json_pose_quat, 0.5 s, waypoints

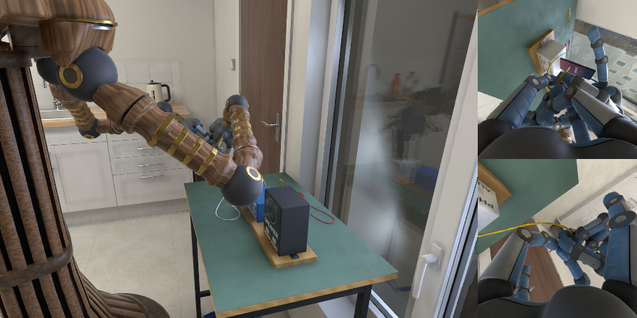R 609 34 976, 10 64 -76, 6 76 65, 1, tips 0 -10 163, 116 0 177, 0 10 163, -116 0 177. L 584 36 981, 44 -72 -54, 89 28 36, 0, tips 0 -33 117, 11 -1 180, 0 6 155, -10 0 179. Base. Camera -67 -1021 1369, 57 75 -33, 80 -60 0
{"right": {"position": [0.609, 0.034, 0.976], "rotation": [0.035, 0.046, 0.938, 0.343], "gripper": 0.001, "thumb": [0.000, -0.010, 0.163], "index": [0.116, 0.000, 0.177], "middle": [0.000, 0.010, 0.163], "ring": [-0.116, 0.000, 0.177]}, "left": {"position": [0.584, 0.036, 0.981], "rotation": [0.460, 0.585, 0.654, -0.135], "gripper": 0.000, "thumb": [0.000, -0.033, 0.117], "index": [0.011, -0.001, 0.180], "middle": [0.000, 0.006, 0.155], "ring": [-0.010, 0.000, 0.179]}, "base": [0.000, 0.000, 0.000]}

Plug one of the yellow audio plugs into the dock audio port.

{"right": {"position": [0.609, 0.035, 0.977], "gripper": 0.000, "thumb": [0.000, -0.003, 0.157], "index": [0.117, 0.000, 0.177], "middle": [0.001, 0.002, 0.157], "ring": [-0.117, 0.000, 0.177]}, "left": {"position": [0.585, 0.035, 0.981], "rotation": [0.459, 0.585, 0.655, -0.135], "gripper": 0.001, "thumb": [0.000, -0.034, 0.121], "index": [-0.002, 0.003, 0.172], "middle": [0.000, 0.016, 0.147], "ring": [0.003, 0.000, 0.171]}, "base": [0.000, 0.000, 0.001]}
